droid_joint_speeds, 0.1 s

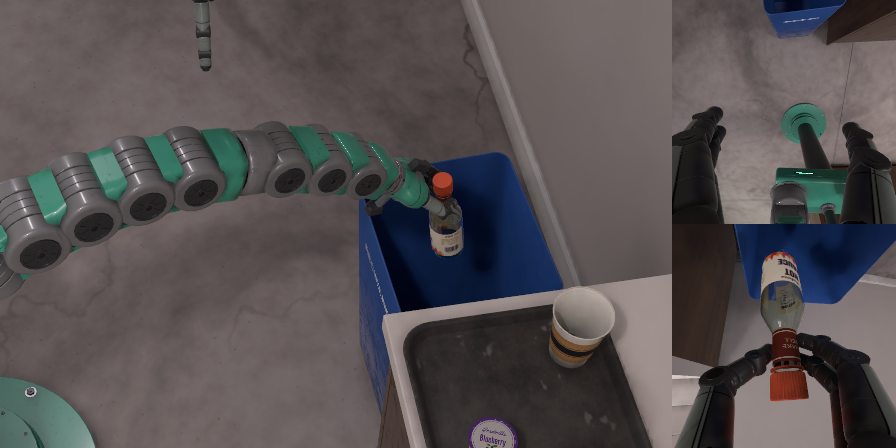R joints -15 23 -3 10 -1 8 -87, 956 106 864, 69 24 -68, -33 95 0, 17, tips 0 -17 144, 12 20 146, -12 14 145. L joints 2 6 2 17 -5 31 86, 572 265 1123, 0 0 -100, 0 -100 0, 126, tips 0 75 145, 12 -74 147, -12 -74 147. Camera 626 -1018 2362, 8 58 -81, 100 -9 3

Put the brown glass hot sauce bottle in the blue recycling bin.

[-0.04, 0.13, 0.01, -0.01, -0.18, -0.11, 0.16, 0.99, 0.000, 0.000, 0.000, 0.000, 0.000, 0.000, 0.000, 0.000, 0.000, 0.00, 0.00, 0.00, 0.00, 0.00, 0.00, 0.00, 0.00, 0.000, 0.000, 0.000, 0.000, 0.000, 0.000, 0.000, 0.000, 0.000]
